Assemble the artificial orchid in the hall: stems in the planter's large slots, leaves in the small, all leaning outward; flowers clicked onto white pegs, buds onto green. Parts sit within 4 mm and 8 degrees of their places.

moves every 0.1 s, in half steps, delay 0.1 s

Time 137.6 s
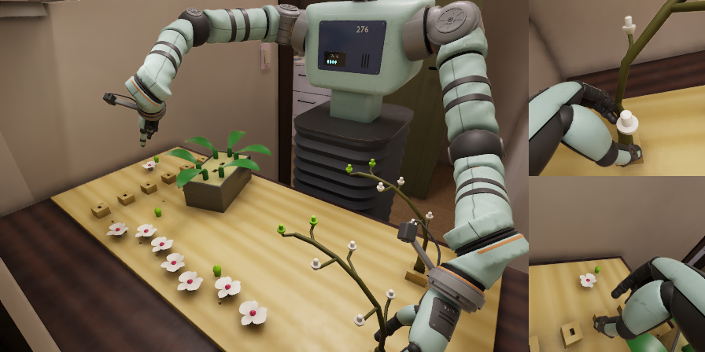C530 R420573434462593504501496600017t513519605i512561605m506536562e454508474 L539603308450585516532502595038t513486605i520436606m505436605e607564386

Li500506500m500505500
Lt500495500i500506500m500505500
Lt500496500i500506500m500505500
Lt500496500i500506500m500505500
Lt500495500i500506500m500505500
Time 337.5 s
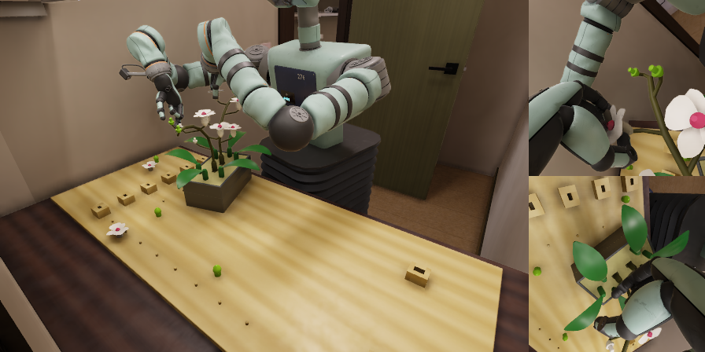C530 R439559431510555417550569552017t513519605i512561605m506536562e423549518 L464553463480597510514513402008t514476590i515446592m505464562e515551391

Lt500497500
Lt500501500i500502499
Lt500499499i500506499m500500499
Li501507498m501500497
Lt501497498i501505498
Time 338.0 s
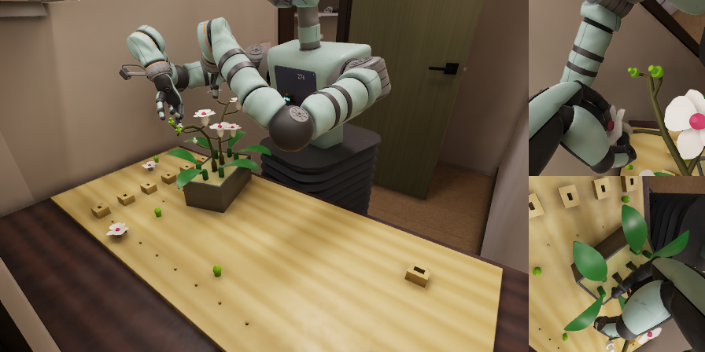C530 R439559431510555417550569552017t513519605i512561605m506536562e423549518 L464553463480597510514513402006t514475590i515448591m505464561e515551391

L502496499m500500497
Lt500496499i500503500m500500497
hold
Lt500498500i500502500m500500498
Lm500499498
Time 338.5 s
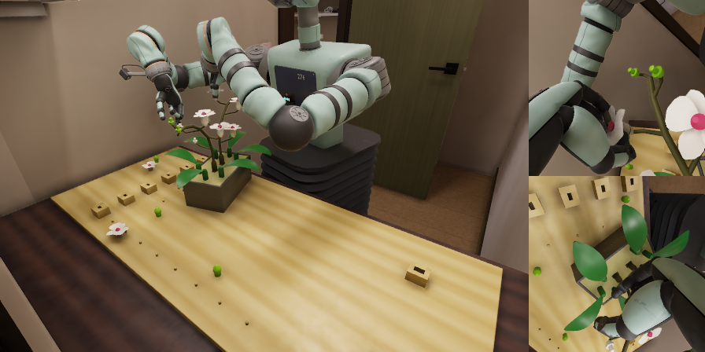C530 R439559431510555417550569552017t513519605i512561605m506536562e423549518 L464553463480597510514513402005t514475590i515451592m505464557e515551391

L502498501t501497499m500499499
L502500501494500502500t501493497i501505497
L503502503491500505500t501490496i502508496m500500499
L503506503493500504500m500500498
L505512503t501489495i502510495
L504514501t501488495i501511495m500500498
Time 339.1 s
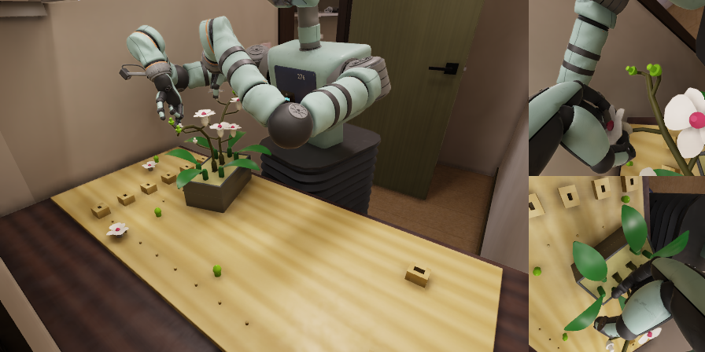C530 R439559431510555417550569552017t513519605i512561605m506536562e423549518 L464553464478597505514508401004t515473590i516451591m505463555e514550391

L504512499t502487494i501512493
Li501513493m500500498
L500508494
L500498494
L500490492
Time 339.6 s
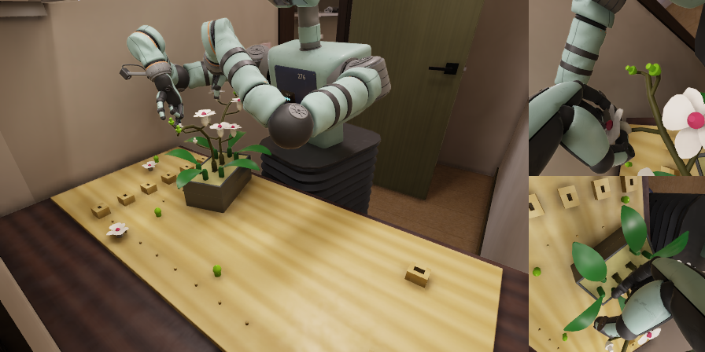C530 R439559431510555417550569552017t513519605i512561605m506536562e423549518 L465554465478597505514508401004t514473590i517451591m505462555e514550391

L501490496
R504496501 L502494499
Lt502490495i500509495m500500499
hold
hold
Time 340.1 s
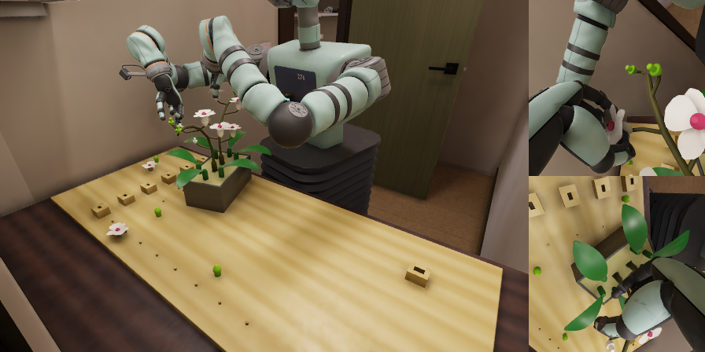C530 R439559431510555417550569552017t513519605i512561605m506536562e423549518 L464553463478597505514508401004t515473591i517451591m505462553e514549391

hold
hold
Lt501492497i500507497
L504498499t500498499i500502499
Lt500501500i500499500
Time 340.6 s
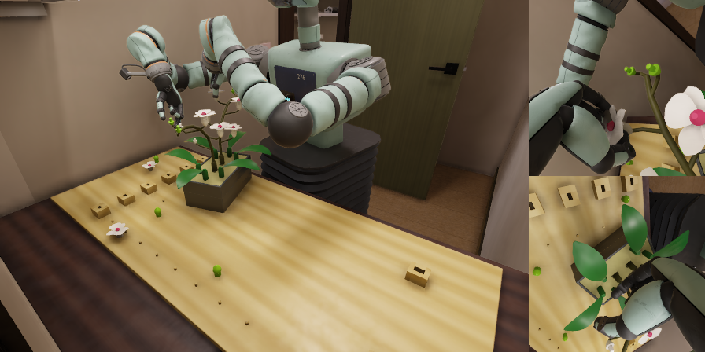C530 R439559431510555417550569552017t513519605i512561605m506536562e423549518 L464553463478597505514508401004t514474591i515451592m506462553e514549391

Lt501501500
Lt500502500i500498500
Lt500503500i500498500
Lt500507501i500492500m500500502
Lt499510500i499487499m500501505
Lt498513500i498484499m500503507
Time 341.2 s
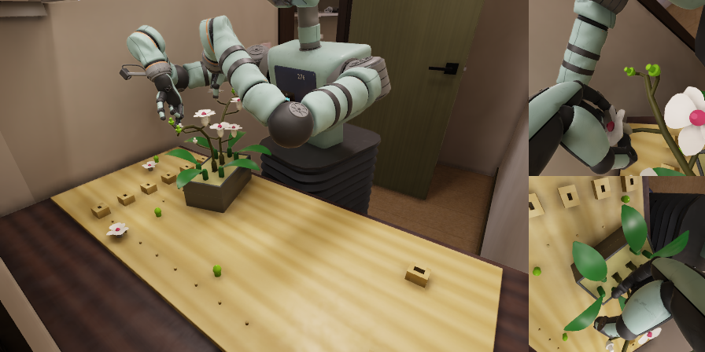C530 R439559431510555417550569552017t513519605i512561605m506536562e423549518 L464553463478597505514508401011t514478591i516447592m505462553e514549391

Lt499514505i498483505m500501508
Lt499510505i498488506
hold
Lt500503501
L502496501
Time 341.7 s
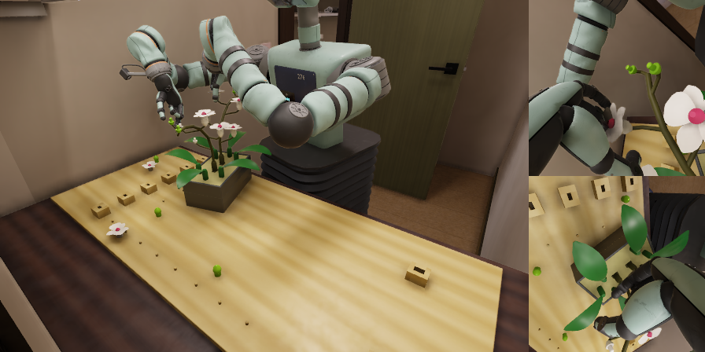C530 R439559431510555417550569552017t513519605i512561605m506536562e423549518 L464553463478597505514508401037t513495596i513426597m505464562e514549391

L498486501
L494472500
L491458498
L491448496
L495448497
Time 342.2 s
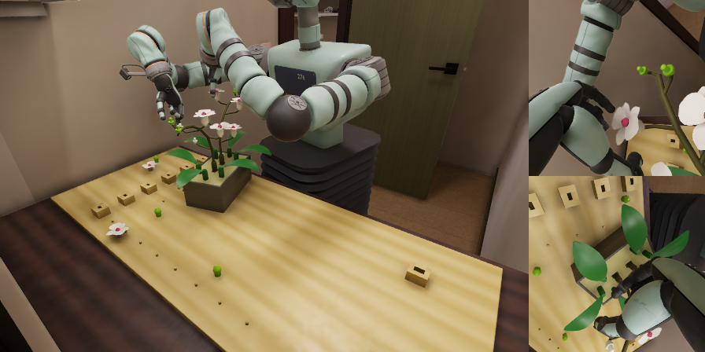C530 R439559431510555417550569552017t513519605i512561605m506536562e423549518 L463548463478597505514508401039t513496596i513425597m505464562e513545391

L500454500e493474506
L502466501e493482506
L504476501e497488503
L502486499
hold
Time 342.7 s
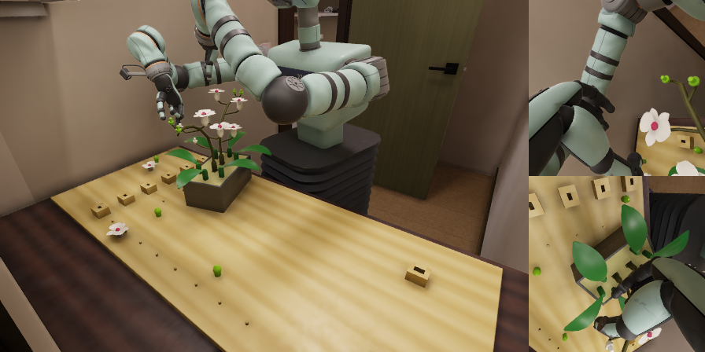C530 R439559431510555417550569552017t513519605i512561605m506536562e423549518 L462538463478597505514508401039t513496596i513425597m505464562e512537393

hold
L505496503
L521490515
L551480541
L575476560
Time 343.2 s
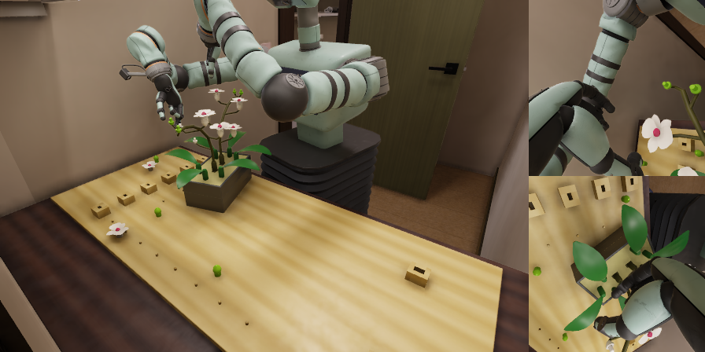C530 R439559431510555417550569552017t513519605i512561605m506536562e423549518 L465536465478597505514508401039t513496596i513425597m505464562e512536393

L569482551e506470498
L538492524e507482496
L512498507
hold
hold
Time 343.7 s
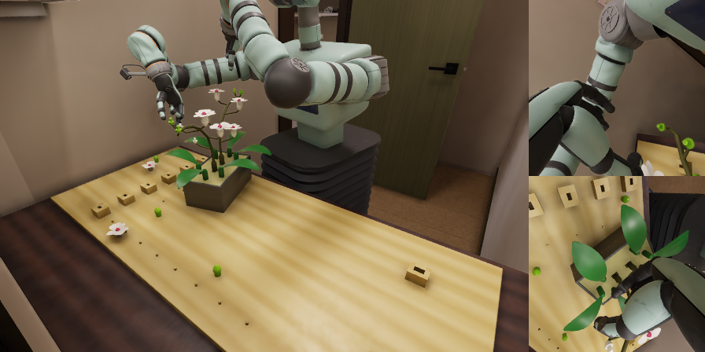C530 R439559431510555417550569552017t513519605i512561605m506536562e423549518 L476534473478597505514508401039t513496596i513425597m505464562e513529392

R512486492501502498500
R525474485505504496500
R537462477509506495500
R550448471508510491500
R561436472505514488500
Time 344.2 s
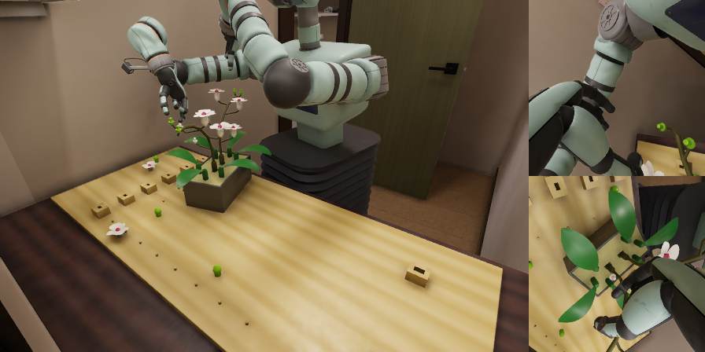C530 R445554427509559420555564553017t513519605i512561605m506536562e424544513 L475534473478597505514508401039t513496596i513425597m505464562e513529392

R567430481503516489500
R567428493499516488500
R557432504494514487500
R543442511492512488500
R529454513493510490500
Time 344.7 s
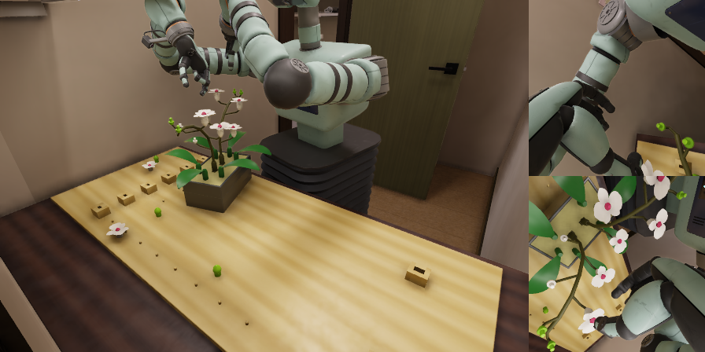C530 R461536424504558419569558544017t513519605i512561605m506536562e427532507 L476534473478597505514508401039t513496596i513425597m505464562e513530392

R517466510494508493500
R510476505494504495500
R507486502
hold
R502498501500500500500
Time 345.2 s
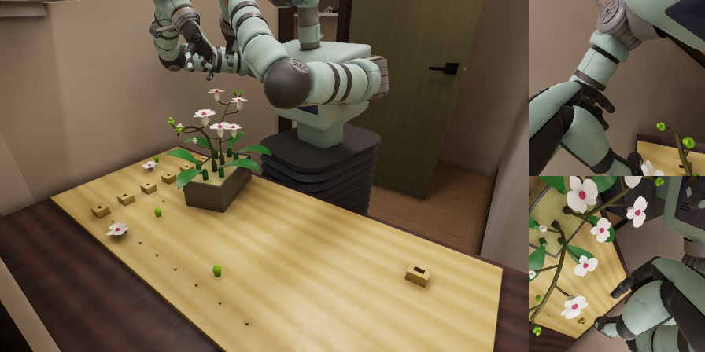C530 R464529425503554416574556538017t513519605i512561605m506536562e426529508 L475534473478597505514508401039t513496596i513425597m505464562e513530392

hold
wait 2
B500499503
B499498511
B498497522
B496496534
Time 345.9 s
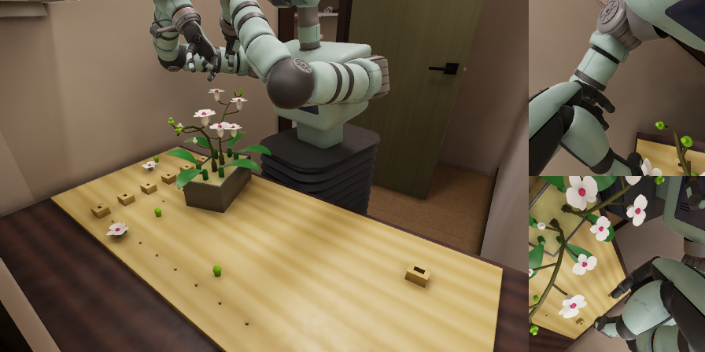C530 R465529424505554416573556540017t513519605i512561605m506536562e426529507 L476534472478597505516508402039t513496596i513425597m505464562e514530392

B495494545
B495492555
B494491563
B493491569
B493490574
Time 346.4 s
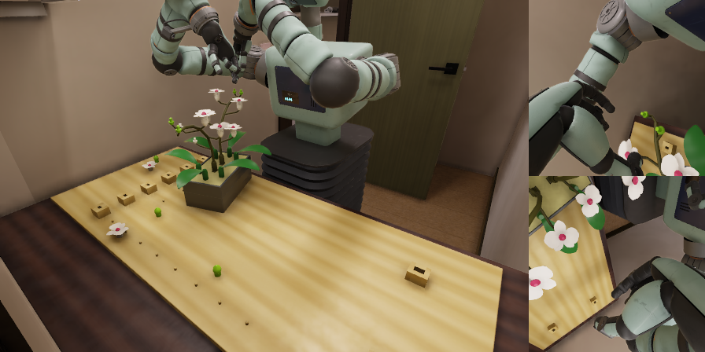C530 R482529414521554419563556554017t513519605i512561605m506536562e427529489 L483534464477597500535508407039t513496596i513425597m505464562e534530393

B493489576
B493489577
B493490576
B493490572
B494491567
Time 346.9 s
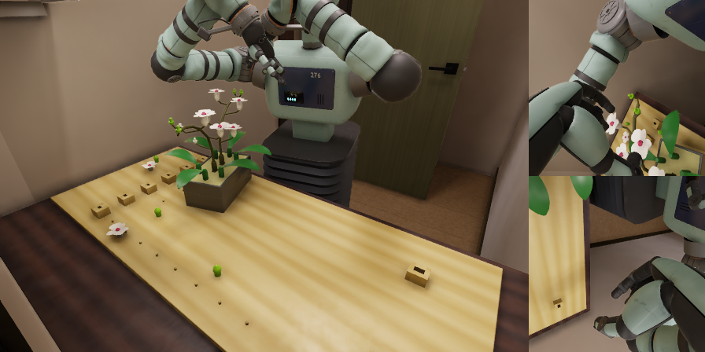C530 R510529406543554428545556570017t513519605i512561605m506536562e436529462 L497534454478597494561508421039t513496596i513425597m505464562e566530400

B495492560
B495493552
B495494542
B497496531
B498498520
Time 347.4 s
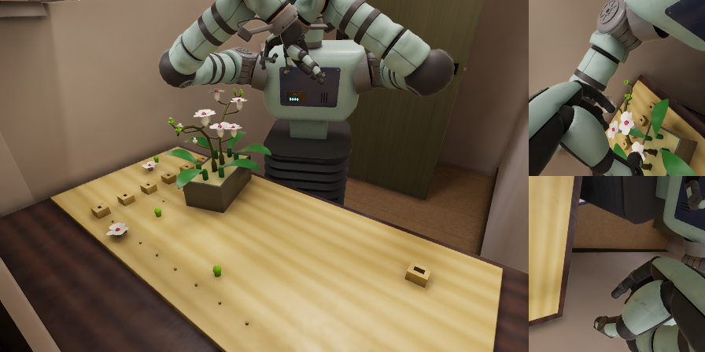C530 R530529406557554438531556577017t513519605i512561605m506536562e447529444 L507534449480597489575508434039t513496596i513425597m505464562e587530412

hold
hold
hold
hold
hold
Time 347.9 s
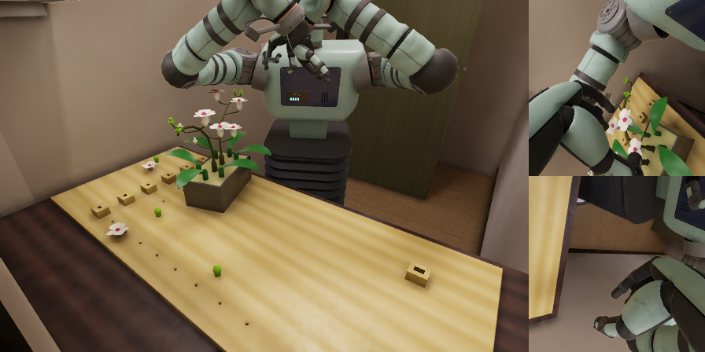C530 R532529406558554440529556578017t513519605i512561605m506536562e449529442 L509534449480597489577508436039t513496596i513425597m505464562e591530414

hold
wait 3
Rt499496500i500504501
Rt500488502i500513502
Rt499478500i500522500
Rt500476498i501522498
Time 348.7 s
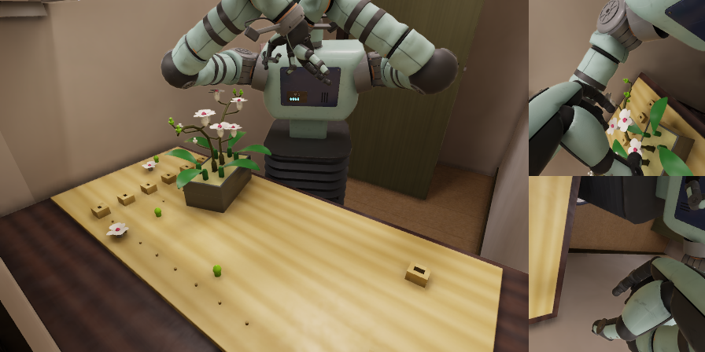C530 R532529406558554440529556578029t513512606i512569607m506536562e449529442 L508534449480597489577508436039t513496596i513425597m505464562e590530414

Rt500481497i501516497
hold
Ri500503499
Rt500499500
Rt500507502i500498501 L501498502
R492498500501504496500t500511499i499492501 L496502499499496502500
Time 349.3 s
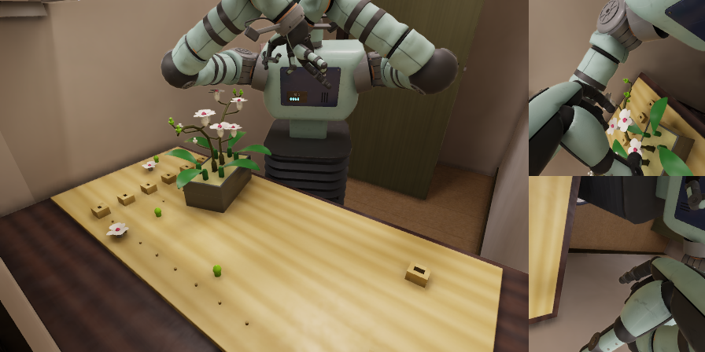C530 R532529406558554440529556578061t512489603i513589604m506536562e449529442 L508534449480597489577508436039t513496596i513425597m505464562e590530414

R482500497500510494500t500512496i500489497 L489508497498492507500
R469500492501516487500t501510492i500488493 L481514493497486511500
R459500487503522482500t501508499i500493499 L476518490496480514500
R449504483505526480500t500496502i500504500 L469522486494474516500
R445506482506528477500t500498499i500500496 L466526485493472519500
